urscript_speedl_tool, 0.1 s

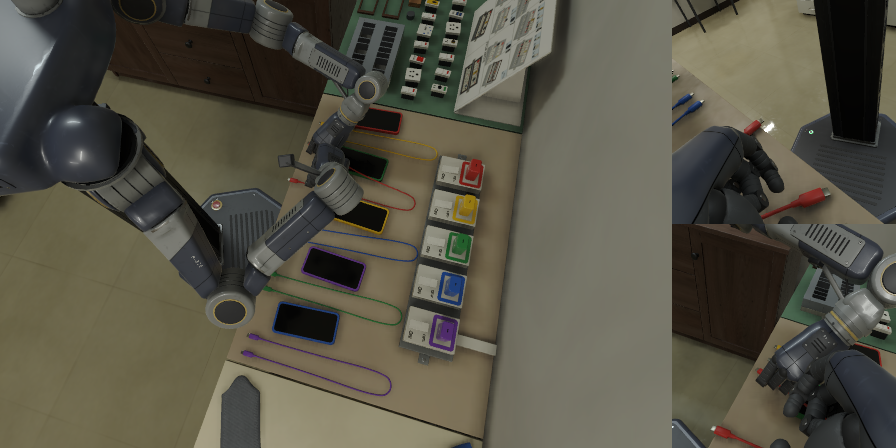R -85 768 430, -42 90 13, 28 0 96, 10, tips 17 29 106, 18 65 108, 6 43 74, -10 40 66, -22 39 60. L -80 897 591, -26 94 23, 65 0 76, 11, tips 17 -28 106, 17 -65 108, 6 -44 74, -10 -41 66, -21 -39 59. Base. Camera 920, -4 93 36, 100 4 0

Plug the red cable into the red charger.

speedl(in_tool([0.000, 0.000, 0.000, 0.00, 0.00, 0.00]), a=5) # right
rq_move(229) # right
set_thumb([0.000, 0.000, 0.000]) # right
set_index([0.000, 0.000, 0.000]) # right
set_middle([0.000, 0.000, 0.000]) # right
set_ring([0.000, 0.000, 0.000]) # right
set_little([0.000, 0.000, 0.000]) # right
speedl(in_tool([0.030, -0.015, 0.072, 0.00, 0.00, 0.00]), a=5) # left
rq_move(225) # left
set_thumb([0.000, 0.000, 0.000]) # left
set_index([0.000, 0.000, 0.000]) # left
set_middle([0.000, 0.000, 0.000]) # left
set_ring([0.000, 0.000, 0.000]) # left
set_little([0.000, 0.000, 0.000]) # left
set_base([0.000, 0.000, 0.00])
